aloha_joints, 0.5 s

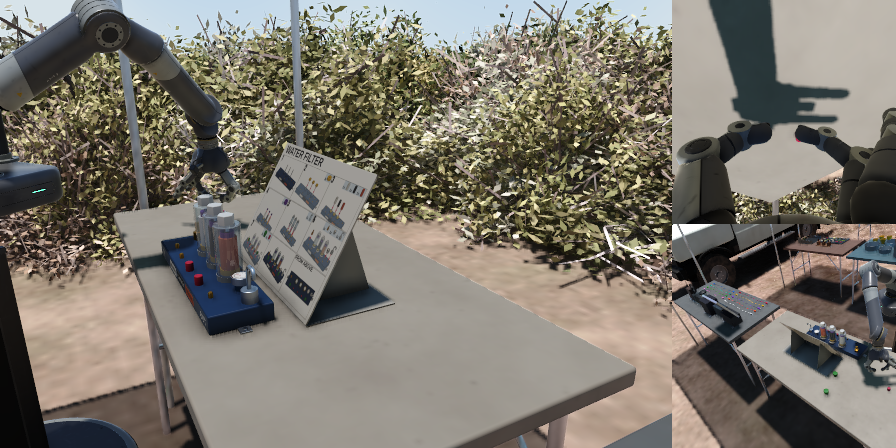R joints -39 52 40 93 -49 48 -104, 268 593 85, -7 16 -98, -100 -8 6, 28, tips 0 -27 158, 30 124 157, 0 24 160, -30 123 159. Torso joints 853. Base. Camera 1301 -676 518, -42 85 -31, 90 43 -2
[-0.683, 0.906, 0.704, 1.629, -0.854, 0.830, -1.813, 0.18, 0.000, -0.027, 0.158, 0.030, 0.124, 0.157, 0.000, 0.024, 0.160, -0.030, 0.123, 0.159, 0.853, 0.000, 0.000, 0.000]

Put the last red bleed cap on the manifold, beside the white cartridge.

[-0.867, 1.090, 0.681, 1.365, -0.904, 0.917, -1.908, 0.19, 0.000, -0.027, 0.159, 0.030, 0.124, 0.157, 0.000, 0.025, 0.160, -0.030, 0.125, 0.157, 0.853, 0.000, 0.000, 0.000]
